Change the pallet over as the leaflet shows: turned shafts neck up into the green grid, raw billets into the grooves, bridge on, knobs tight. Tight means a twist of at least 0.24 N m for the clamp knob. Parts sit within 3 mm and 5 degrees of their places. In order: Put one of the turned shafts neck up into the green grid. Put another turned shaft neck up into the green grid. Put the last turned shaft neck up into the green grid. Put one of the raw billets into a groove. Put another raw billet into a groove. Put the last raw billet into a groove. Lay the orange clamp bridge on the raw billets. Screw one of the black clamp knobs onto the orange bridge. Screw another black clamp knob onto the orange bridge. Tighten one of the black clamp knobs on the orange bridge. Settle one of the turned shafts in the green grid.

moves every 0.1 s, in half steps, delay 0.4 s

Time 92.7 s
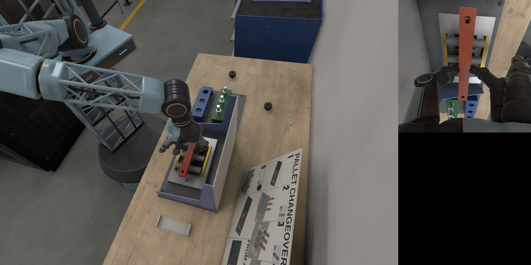C556 R471681352500600499404501528019t500477675i530608670m500520677r470600675e366565351

R500506500
R500506500
R500506500
R500506500
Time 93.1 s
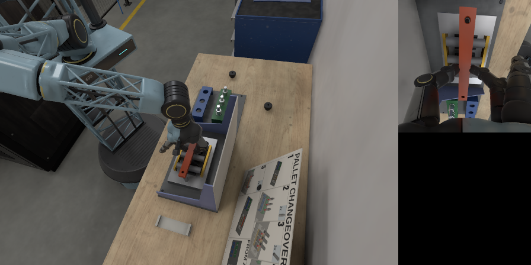C556 R471683353501600499404501529019t500477675i530608670m500520677r470600675e365566351

R500506502
R498508502
R498506500
R500506500
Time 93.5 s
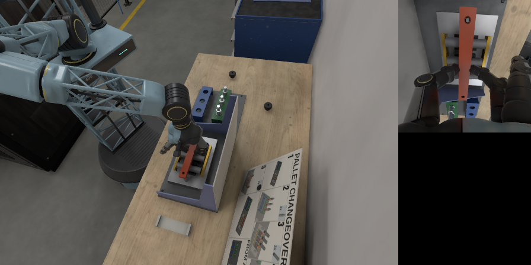C556 R472685352501600499404501529019t500477675i530608670m500520677r470600675e366567351

R500506500
R500506502
R500504502
hold
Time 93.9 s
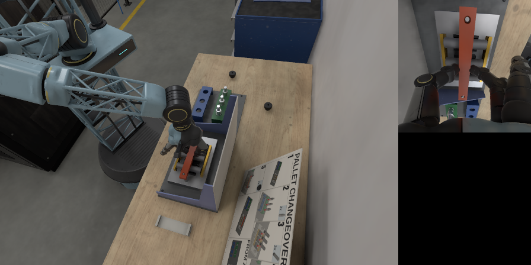C556 R471687352501600499404501529019t500477675i530608670m500520677r470600675e366568350

hold
R500502500t500515495i500499500m500477491r500499500
R500504500t500504499i500499500m500493498r500499500
Rt500499500i500501500m500500501r500501500
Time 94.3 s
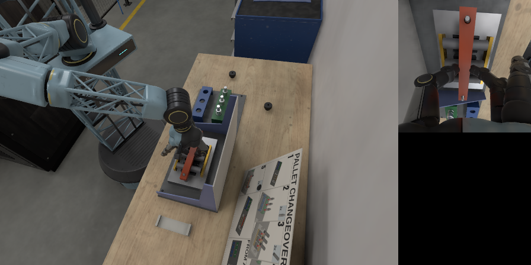C556 R472689353501600499404501529019t500477675i530608670m500520677r470600675e367569350

Rm500501500
Rt500499500
R500502502m500501500r500499500
R500486504500498500500t500497500m500503500
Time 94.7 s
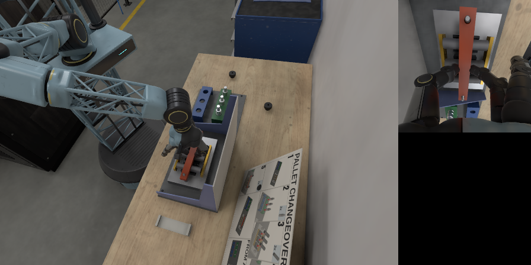C556 R472689353501600499404502529020t500477675i530606671m500520677r470599675e367569350

R503468508502492500500t500492500i500506496m500509500r500509494
R510450521504478498500t500488500i500511492m500513500r500515490
R521444538508460495500i500512490m500510501r500516489
R533448559511438491500i500509492r500514490
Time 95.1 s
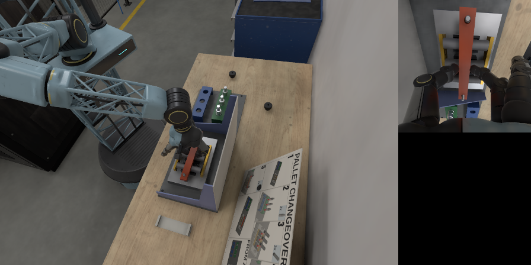C556 R472689353501600499404502529023t500475675i530608670m500522677r470600675e367569350

R543458577515422487500i500505496r500510492e498540482
R550468588515416483500i500507494r500507494e508556477
R556474593512418481500i500508493m500501500e520560480
R563478601510430477500i500505496r500503498
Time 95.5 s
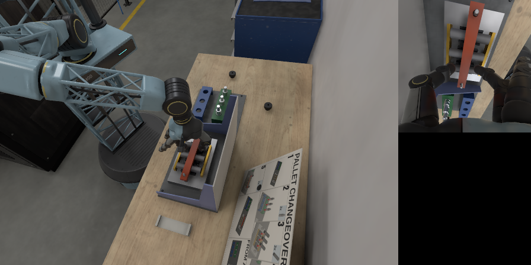C556 R474680357503600502401503513045t500465675i530617664m500533677r470612666e365567351

R569480602510444477500
R573480604508462479500
R577484602506478481500
R583490597507500487500
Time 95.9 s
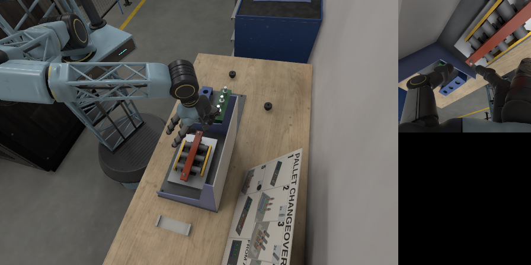C556 R484672375509599514411515457049t500462675i530622659m500535678r470623658e367576347

R588498591510522495500
R591506578512548505500e591494534
R590512564513566513500
R582516547514576517500
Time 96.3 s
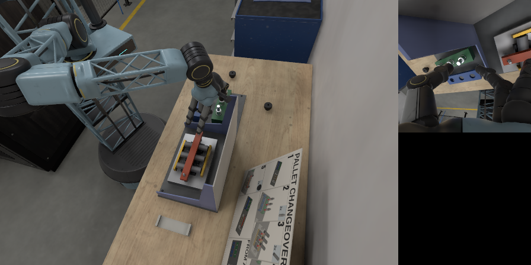C556 R500668397518596524432529433050t500462675i530625657m500535678r470625657e379583348

R575518534514580521500
R566518524512584523500
R564520517510586523500
R559518513508586523500
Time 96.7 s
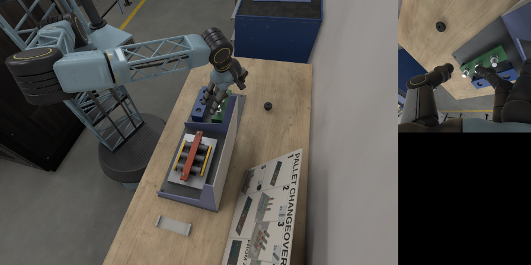C556 R519669414522594525415531458050t500462675i530625657m500535678r470625657e398581355

R555520509506584524500
R553518505504584522500
R550520502502588522500
R548520498500590522500
